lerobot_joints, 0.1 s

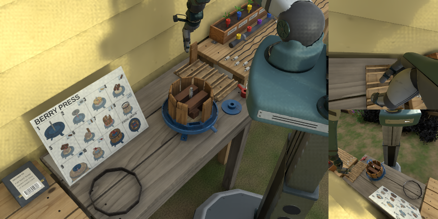R joints 49 77 69 23 20, 462 -426 189, -10 44 -89, 35 -82 -45, 15, tips 15 26 124, 15 68 125, 6 43 74. Torso joints 986. Base. Camera 154 830 1153, 22 -65 -73, -95 -31 -1
{"j1.pos": 49.2, "j2.pos": 77.3, "j3.pos": 69.1, "j4.pos": 22.6, "j5.pos": 20.3, "grip.pos": 15, "thumb_x.pos": 15.0, "thumb_y.pos": 25.7, "thumb_z.pos": 124.2, "index_x.pos": 15.3, "index_y.pos": 67.9, "index_z.pos": 125.3, "middle_x.pos": 6.0, "middle_y.pos": 43.1, "middle_z.pos": 74.3, "t1.pos": 985.7, "forward.pos": 0.0, "left.pos": 0.0, "turn_left.pos": 0.0}

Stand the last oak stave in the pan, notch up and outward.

{"j1.pos": 50.9, "j2.pos": 79.1, "j3.pos": 68.1, "j4.pos": 11.7, "j5.pos": 3.0, "grip.pos": 15, "thumb_x.pos": 15.0, "thumb_y.pos": 25.2, "thumb_z.pos": 123.9, "index_x.pos": 15.2, "index_y.pos": 67.5, "index_z.pos": 125.3, "middle_x.pos": 6.0, "middle_y.pos": 43.3, "middle_z.pos": 74.7, "t1.pos": 985.7, "forward.pos": 0.0, "left.pos": 0.0, "turn_left.pos": 0.0}
